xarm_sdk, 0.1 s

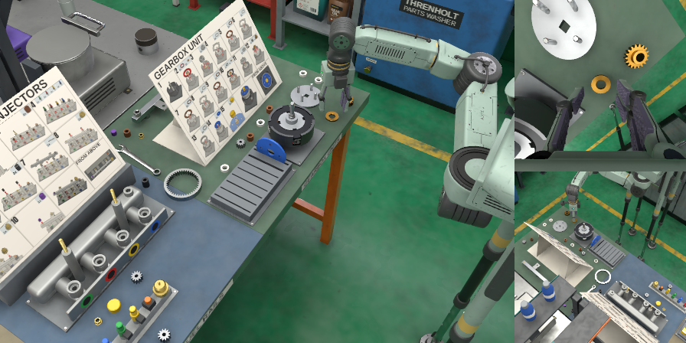R 671 -239 54, 0 0 -100, -76 -65 0, 54. Base. Camera 232 869 1143, 35 -54 -77, -85 -53 -1
arm.set_servo_cartesian([671.3, -238.7, 53.8, -179.9, 0.0, -49.8])
arm.set_gripper_position(383)
base.move(0.0, 0.0, 0.0)

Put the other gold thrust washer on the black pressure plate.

arm.set_servo_cartesian([670.5, -239.2, 30.8, -179.9, 0.0, -49.8])
